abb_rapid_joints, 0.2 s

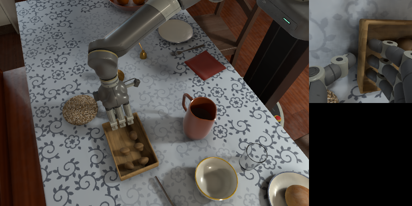R joints 1 83 9 35 -15 73 -113, 813 89 28, 0 24 -97, 0 97 24, 19, tips 0 -21 175, 30 21 178, 0 21 178, -30 21 178. Torso joints 818. Camera 879 551 800, -23 -51 -83, -92 39 2
MoveAbsJ [1.2,83.2,9.3,35.1,-15.1,73.1,-112.7], vmax, fine, tool0;
g_MoveTo 18.7;
Set_thumb [0.0,-20.6,174.9];
Set_index [30.3,21.4,177.9];
Set_middle [0.0,21.4,177.9];
Set_ring [-30.3,21.4,177.9];
Set_torso [817.5];

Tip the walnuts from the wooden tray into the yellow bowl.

MoveAbsJ [1.1,83.6,9.3,34.6,-15.1,73.1,-112.7], vmax, fine, tool0;
g_MoveTo 12.0;
Set_thumb [0.0,-17.6,175.9];
Set_index [30.3,16.4,177.9];
Set_middle [0.0,16.4,177.9];
Set_ring [-30.3,16.4,177.9];
